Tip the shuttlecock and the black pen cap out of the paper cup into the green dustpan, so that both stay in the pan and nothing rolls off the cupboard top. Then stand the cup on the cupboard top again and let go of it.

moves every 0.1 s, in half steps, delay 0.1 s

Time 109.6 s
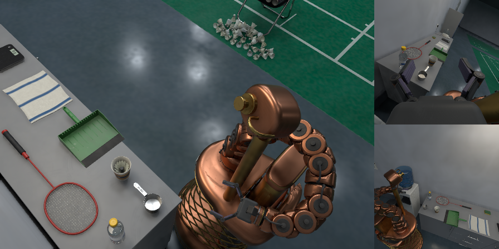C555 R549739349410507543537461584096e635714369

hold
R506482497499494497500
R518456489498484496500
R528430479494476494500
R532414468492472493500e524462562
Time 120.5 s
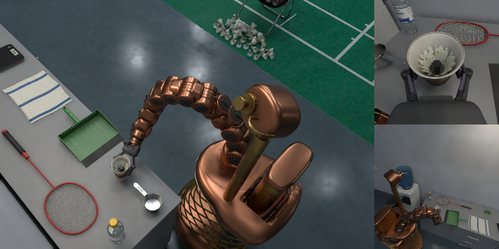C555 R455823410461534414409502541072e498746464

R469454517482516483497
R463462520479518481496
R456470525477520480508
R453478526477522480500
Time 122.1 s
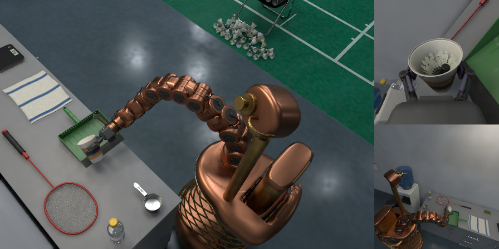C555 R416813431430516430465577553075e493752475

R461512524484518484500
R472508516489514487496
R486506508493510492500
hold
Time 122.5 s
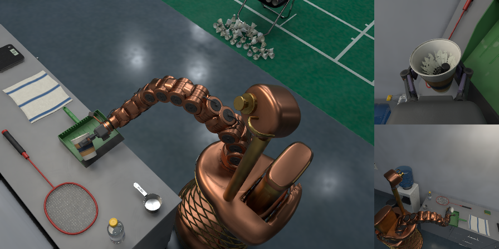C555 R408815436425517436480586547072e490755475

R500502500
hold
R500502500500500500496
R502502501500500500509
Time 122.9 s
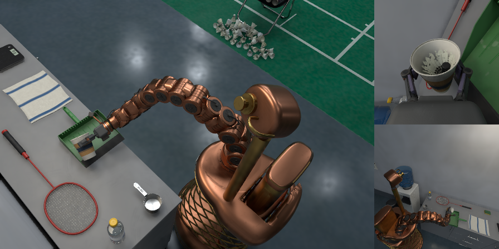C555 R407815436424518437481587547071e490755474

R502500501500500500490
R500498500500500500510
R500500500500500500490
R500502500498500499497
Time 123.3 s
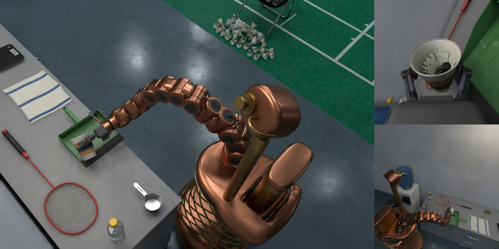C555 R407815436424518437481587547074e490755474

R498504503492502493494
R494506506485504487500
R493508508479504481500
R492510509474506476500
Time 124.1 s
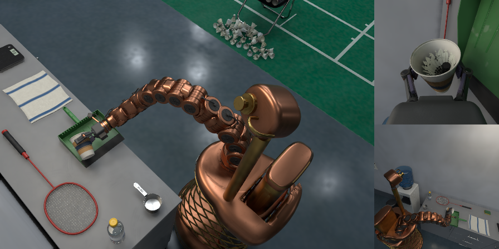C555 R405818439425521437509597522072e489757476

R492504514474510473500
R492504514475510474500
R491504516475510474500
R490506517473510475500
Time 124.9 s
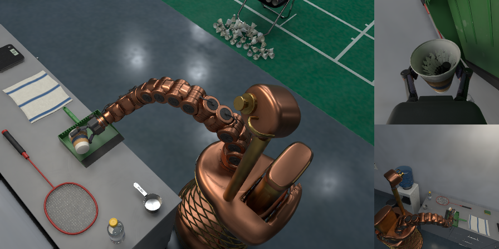C555 R400820445426526438545588483072e487759478

R495500513479508484500
R495498513479508484500
R495496513479508484500
R496498511481508485500
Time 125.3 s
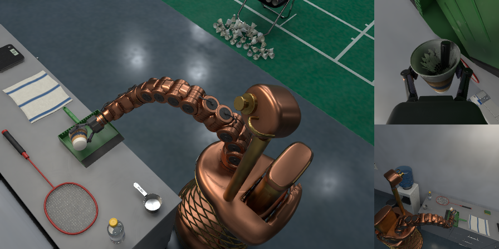C555 R399820448426526438554577467072e486760480

R498494508483506486500
R497494505483506486500
R500486500484506488500
R504478493487504490500
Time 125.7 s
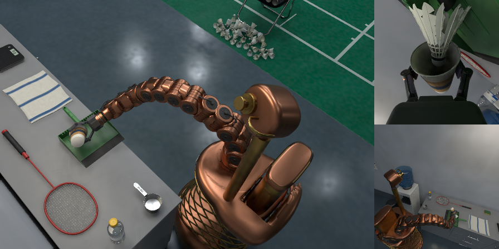C555 R398819449426526438561566455072e487760481

R505472487491504492500
R507468483494502494500
R508464482497500498500
R505464482
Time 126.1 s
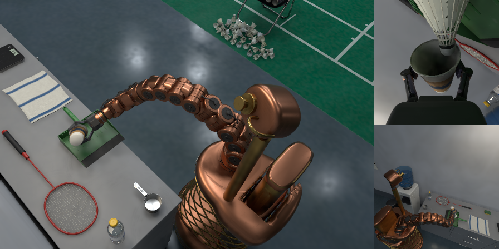C555 R400813447426526438563560450072e488755479

R503470486
R503480490
R503488495
R501496498
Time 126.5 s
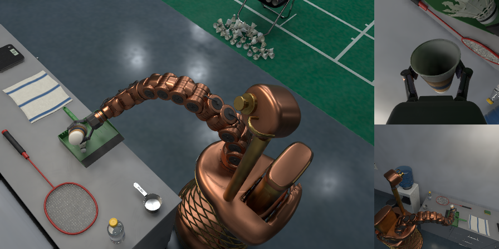C555 R401807444426525438563559449072e489749476

hold
hold
hold
hold
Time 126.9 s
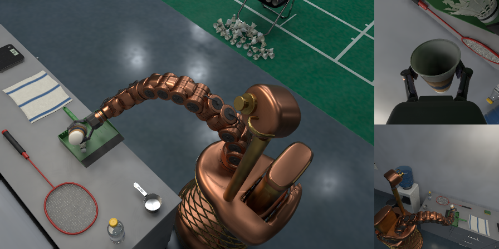C555 R401807444426525438563559450072e489749476

R504490498506494506500
R510484494514490512500
R519482488518486517500
R524482482521482519500
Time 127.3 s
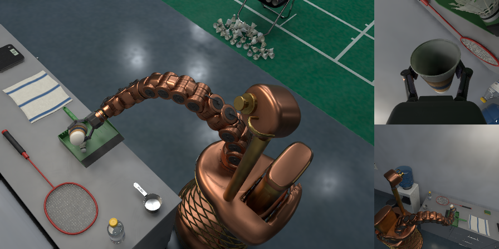C555 R402805443427525436561566457072e490748476

R527484481524480523500
R531490483524480523500
R531496483524480523500
R532496481521480524500e507494508
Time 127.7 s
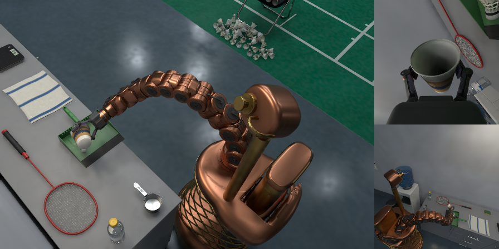C555 R408802439432525431553582478072e492744476

R533498479520480525500e511496509
R531498478520480525500e508496502
R532498481520480525500e506496501
R530498480520480525500e505496503
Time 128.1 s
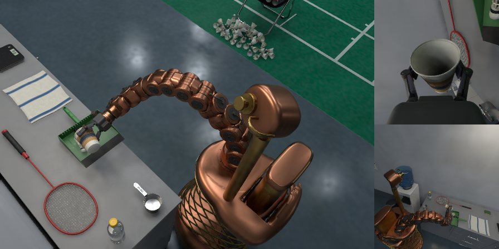C555 R415801435438524425538592498072e494742476

R532500481520480525500
R531498478519482527500
R532498481519482527500
R533500479517480526500
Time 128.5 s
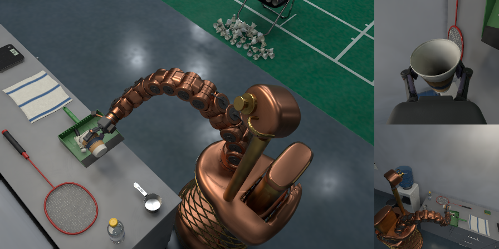C555 R421801431443523421518597515072e495741476

R533502479516480528500
R530502480516480528500
R530502480516482528500
R532502481515482530500
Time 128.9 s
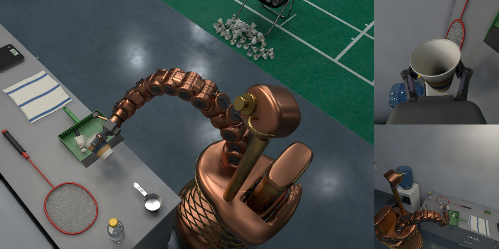C555 R428801426450523416495596529072e496740475

R532502481515480530500
R530504480514480529500
R530506480513482530500
R532506481513482530500
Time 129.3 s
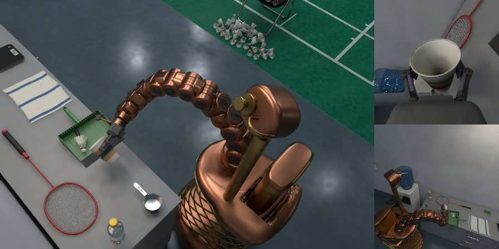C555 R435802422456521413470588537072e497740474

R532506481513482530500
R532506481513482530500
R532508481511482529500
R530510480510482531500
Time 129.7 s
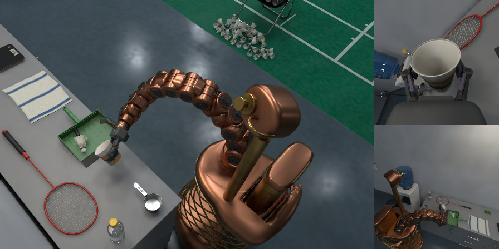C555 R442803418463520409446574539072e497740472

R529512482510482531500
R529512482510482531500
R529514482509482533500
R529516482509482533500
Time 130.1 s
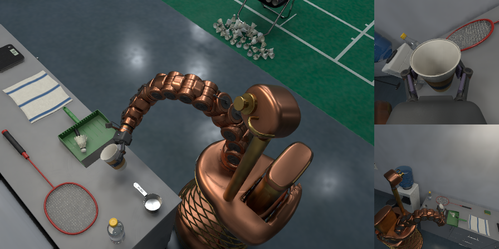C555 R448805414470519407425556536072e497742470

R525518484507482532500e494520503
R522522485507482532500e490522506
R518526489506484533500
R517528491506484533500
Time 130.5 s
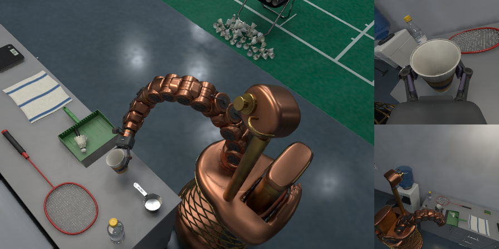C555 R453810410478518404410534527072e495746470

R513532494507486532500
R510534494506488529500
R506534497503492518500
R503532499500498507500
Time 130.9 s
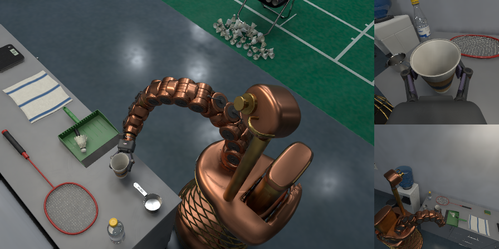C555 R456817409483517403402511519072e493752470

R502524501
R502520501
R500514500
R499508502
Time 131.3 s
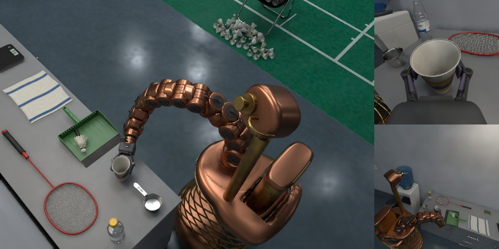C555 R456822409483517403402510518072e491758471

R500504500
R500502500
hold
hold
R500500500500500500524
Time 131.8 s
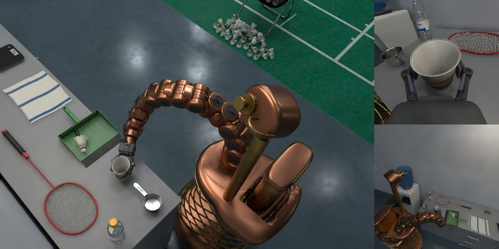C555 R456823409483517403402510519072e491759471

hold
hold
hold
hold
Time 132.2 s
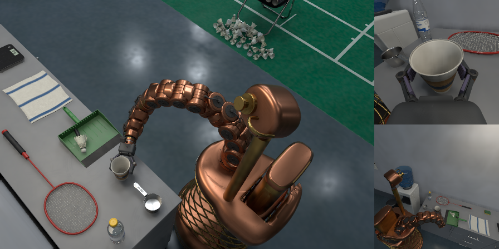C555 R456823409483517403402510519087e491759471

hold
R500498507
R503494518
R507484532
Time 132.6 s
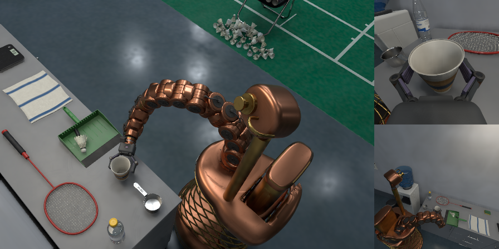C555 R456823409483517403402510519096e491759472

R510470547
R509452556
R511434557
R511420550
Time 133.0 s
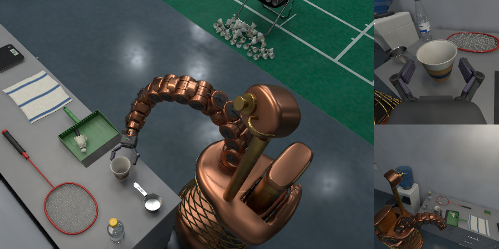C555 R458817419483517403402510519096e495753478

R508410542
R505414528
R503426515
R501454505
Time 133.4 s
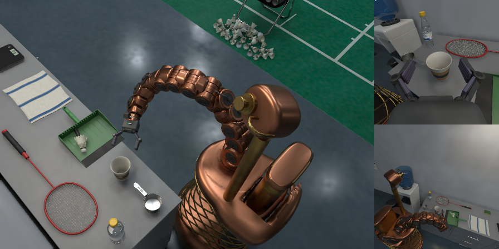C555 R459799428483518403402510519096e502739481

R501478503
hold
R500500500
hold
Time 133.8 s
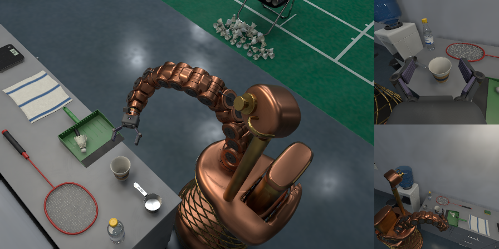C555 R460793429483517403402510519096e504735481

hold
hold
hold
hold
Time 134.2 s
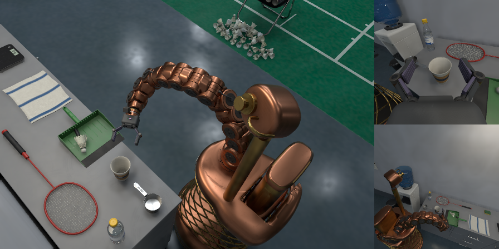C555 R460793429483517403402510519096e504735481

hold
hold
hold
hold
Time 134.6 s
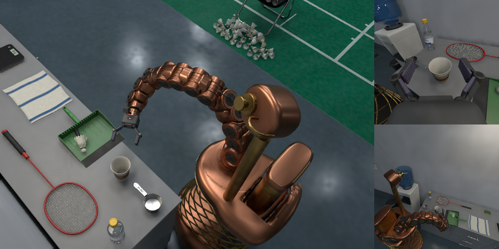C555 R460793429483517403402510519096e504735481

done
